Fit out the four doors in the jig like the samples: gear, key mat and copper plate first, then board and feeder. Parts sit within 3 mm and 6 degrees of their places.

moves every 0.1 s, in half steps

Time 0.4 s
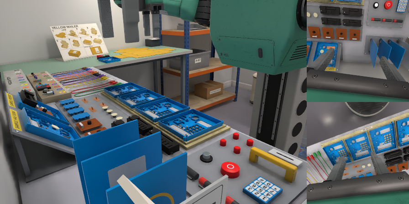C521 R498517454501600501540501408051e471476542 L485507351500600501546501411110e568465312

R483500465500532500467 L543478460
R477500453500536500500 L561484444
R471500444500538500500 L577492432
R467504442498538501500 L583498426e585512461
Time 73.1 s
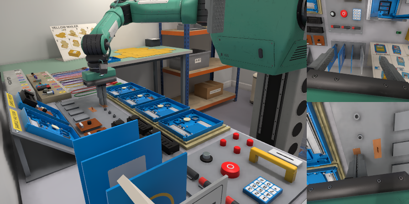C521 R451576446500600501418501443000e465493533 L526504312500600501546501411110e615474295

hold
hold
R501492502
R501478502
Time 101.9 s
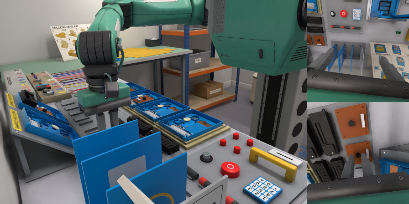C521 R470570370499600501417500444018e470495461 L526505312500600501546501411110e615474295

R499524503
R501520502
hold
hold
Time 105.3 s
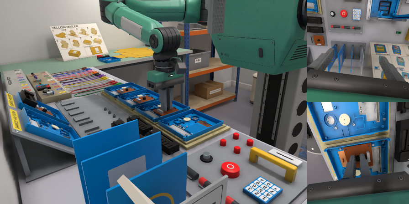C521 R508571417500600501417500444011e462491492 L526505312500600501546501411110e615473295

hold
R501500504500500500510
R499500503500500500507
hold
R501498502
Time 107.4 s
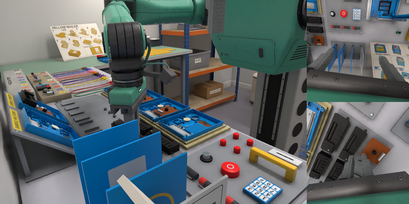C521 R486565365500600502477502403018e474494453 L526505312500600501546501411110e615473295

R478508450498466501500
R486512469498476501500
R493510486498486501500
hold
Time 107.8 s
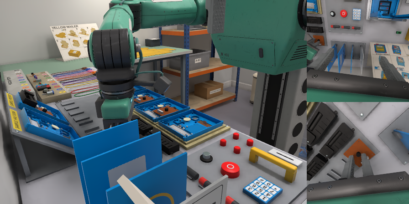C521 R481568354499600501500501400018e479497446 L526505312500600501546501411110e615473295

R499498503499498503500
R499498503
hold
R501504502
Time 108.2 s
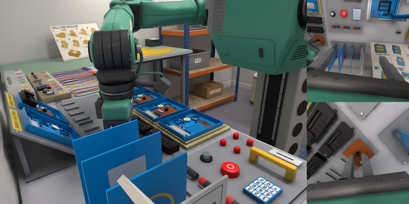C521 R481568354498600501501501400018e479497446 L526504312500600501546501411110e615473295

R502516503499502498500
R501524504
R499522503498502501500
R501514502
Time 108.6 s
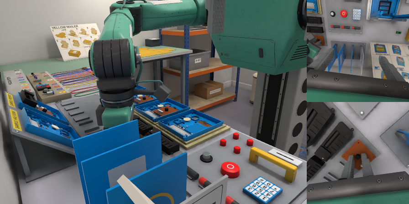C521 R481572354499600501499501400018e479500446 L526505312500600501546501411110e615473295

hold
R501500504500500500500
R499498503500500500482
hold
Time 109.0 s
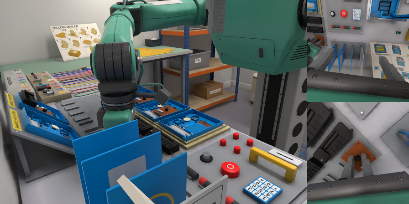C521 R481573354498600501499501400014e479500446 L526505312500600501546501411110e615473295

hold
hold
R502496503
R502484503
R503472505
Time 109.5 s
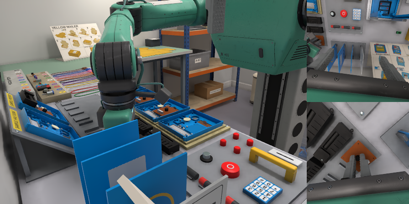C521 R481572354498600501499501400011e479500446 L526505312500600501546501411110e615473295

R515460514
R533456526
R553466541
R572482555e481476532
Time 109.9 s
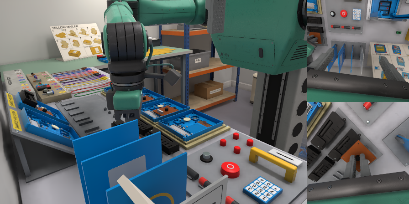C521 R488565359498600500499500400011e476494451 L526505312500600501546501411110e615473295

R579492562
R582496562
R581498561
R582498562
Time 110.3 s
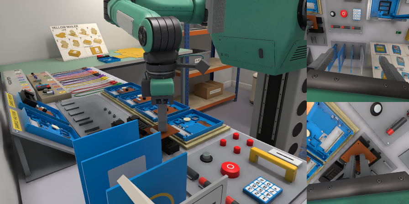C521 R505564372498600500499500400011e472490457 L526504312500600501546501411110e615473295

R581500561
R581502561
R568506553
R554512543
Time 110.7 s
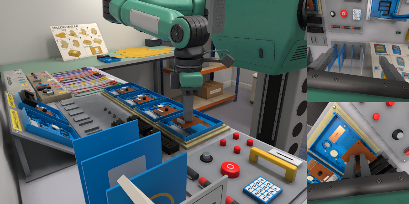C521 R522565385498600500499500400011e471489460 L526504312500600501546501411110e615473295

R537518528
R521520517
R510514508
hold
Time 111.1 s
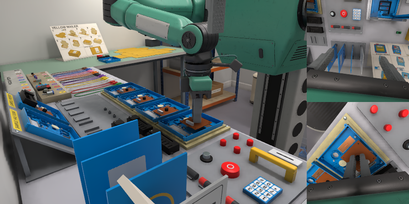C521 R527568389499600501499501400011e471492459 L526505312500600501546501411110e615473295

hold
hold
R499504503
R499510503
R499512503
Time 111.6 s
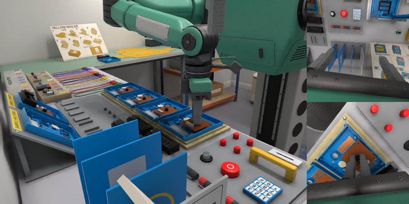C521 R527570389499600501499501400011e471492459 L526505312500600501546501411110e615473295

R499510503
hold
R501500502
hold
hold
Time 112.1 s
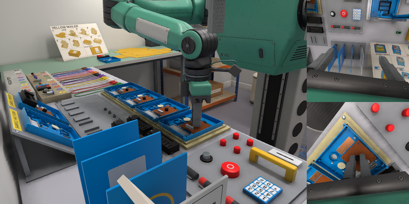C521 R527571389499600501499501400011e471493459 L526505312500600501546501411110e615473295

R501500502500500500510
R501500502500500500507
R501498504
hold
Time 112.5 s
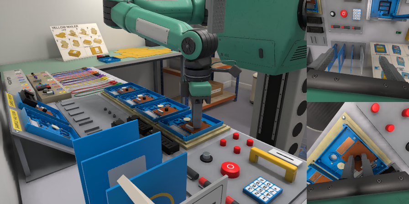C521 R527572389499600501499501400018e471493459 L526505312500600501546501411110e615473295

hold
R501492502
R500486500500502500500
R498480501500508500500
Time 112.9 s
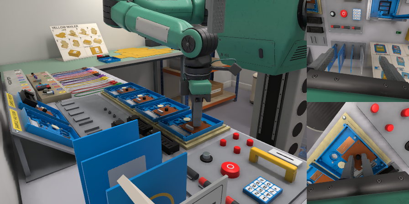C521 R527570389499600501499501400018e471493459 L526505312500600501546501411110e615473295

R494474499500516500523
R483478493500526500500
R471486483500534500500
R466492479500536500500
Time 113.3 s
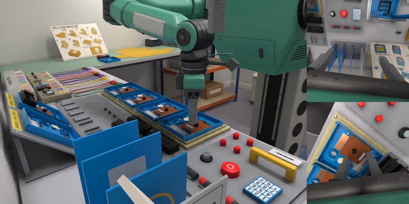C521 R523566387499600501480501402041e471491460 L526504312500600501546501411110e615473295

R464494479500536500500e500498500
R464496479500536500500e500496500
R464498479498536501500
R465500481498536501500
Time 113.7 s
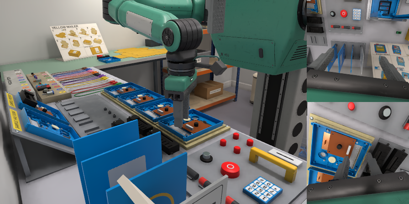C521 R515566381499600501454501411041e471490460 L526505312500600501546501411110e615473295

R465500481500538500500
R465500481500536500500
R464502479498536501500
R469504483498536501500
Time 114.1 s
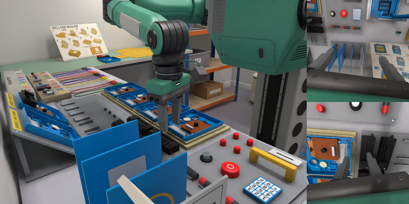C521 R507566376499600501431500427041e471491459 L526505312500600501546501411110e615473295

R476506487500536500500
R484506491500528500500
R492506496498520501500
R497504499
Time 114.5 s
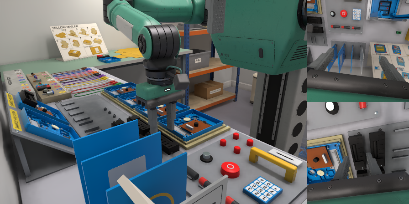C521 R503568374499600501417500444041e471492458 L526505312500600501546501411110e615473295

hold
R501498502500500500500
hold
R502500503
R501510504500498500500
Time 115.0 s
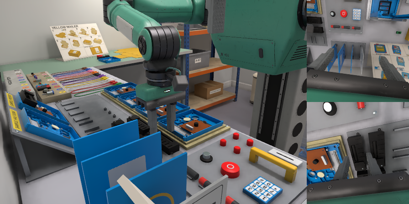C521 R503568374499600501416500445041e472493458 L526505312500600501546501411110e615473295

R501520504500496500500
R499522503
R501520502
R501512502
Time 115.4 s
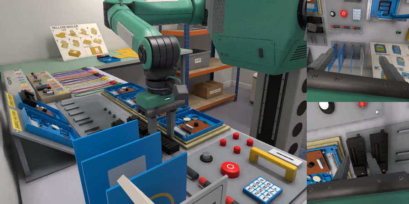C521 R503573374499600501417500444041e472495458 L526505312500600501546501411110e615473295

hold
hold
R501496504498500501482
hold
hold
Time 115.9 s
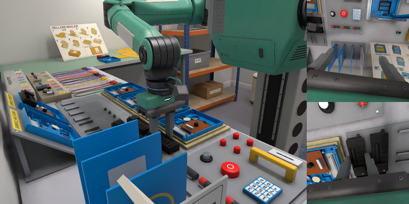C521 R503573374499600501417499444033e472495458 L526505312500600501546501411110e615473295

R501498502
hold
R501488502
R501474502
R503458505
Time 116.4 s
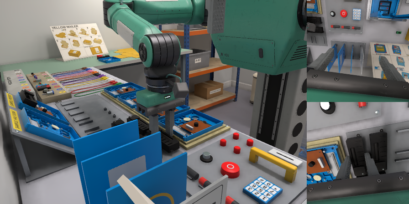C521 R503571374499600501417499444033e471494458 L526505312500600501546501411110e615473295

R508450512
R524458532
R540472550
R542490554
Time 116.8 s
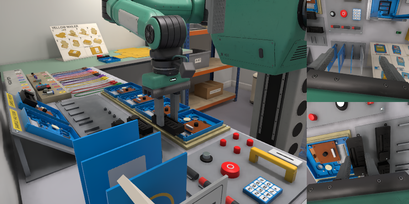C521 R508563380499600500417499444033e470489462 L526505312500600501546501411110e615473295

R536504545
R525516529
R514518517e500504500
R506510508
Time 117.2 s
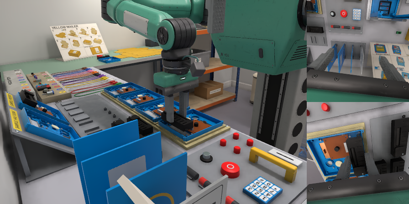C521 R513566387499600501417500444033e469489465 L526505312500600501546501411110e615473295

hold
hold
hold
R501504502
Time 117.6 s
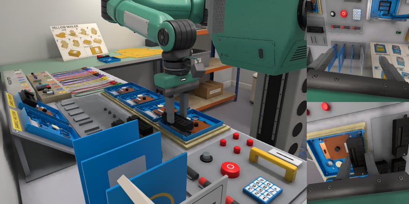C521 R513566387499600501417500444033e469489465 L526504312500600501546501411110e615474295

R501512502
R501514502
R499510503
R499506503
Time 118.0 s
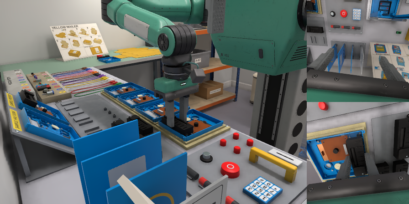C521 R513569387499600501417500444033e469491464 L526505312500600501546501411110e615474295

hold
hold
R501498502500500500510
R501498502500500500507
hold
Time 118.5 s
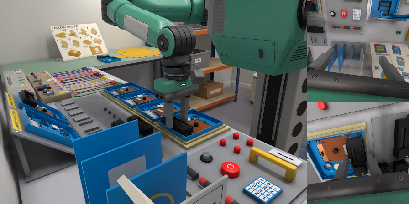C521 R513569387499600501417500444041e469491464 L526505312500600501546501411110e615474295

R502498503
R502496503
R501488502
R498478501
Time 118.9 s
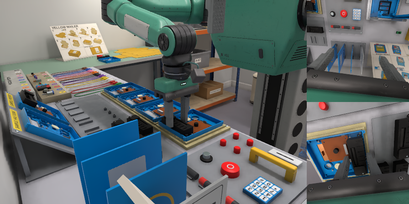C521 R513568387499600501417500444040e469490464 L526505312500600501546501411110e615474295

R487468492
R474466479
R459476462
R446488450
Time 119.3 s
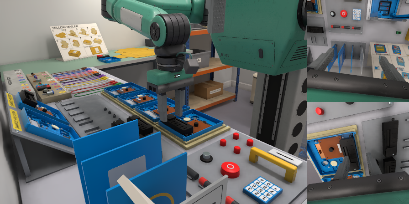C521 R508562381499600501417500444040e470488463 L526504312500600501546501411110e615474295

R439498447
R440504449
R450512456
R462520466
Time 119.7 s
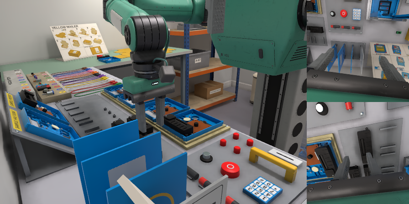C521 R495563370499600501417500444040e472491458 L526505312500600501546501411110e615474295

R476526480
R490522492
R498512501
hold
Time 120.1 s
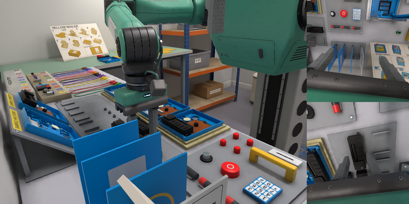C521 R492568367499600501417500444040e473494455 L526505312500600501546501411110e615474295

hold
R501498502
R501500502
R501510502
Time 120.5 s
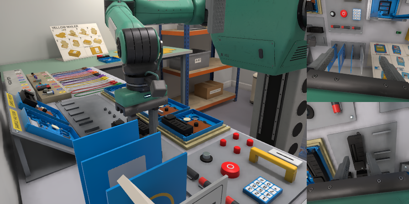C521 R492569367499600501417499444040e473494455 L526505312500600501546501411110e615474295

R503520501
R503522501
R501520502
hold
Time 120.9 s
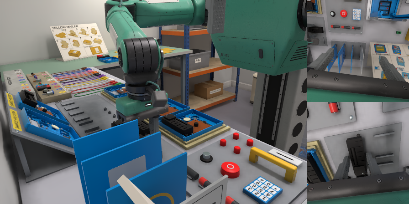C521 R492573366499600501417499444040e473497455 L526505312500600501546501411110e615474295

hold
R501498502499500498483
hold
R501498504500500500500
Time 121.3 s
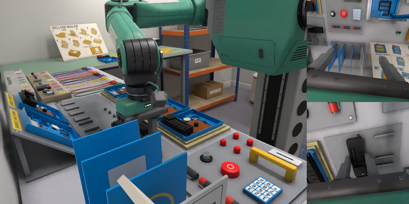C521 R492573366499600501417500444033e473497455 L526505312500600501546501411110e615474295

hold
hold
R501486502
R501472502
R502452506
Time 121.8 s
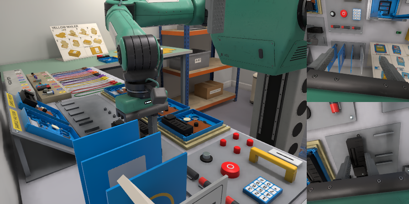C521 R492571366499600501417500444033e473496455 L526505312500600501546501411110e615474295

R500440514
R502442542
R506456571
R505472591e471474574
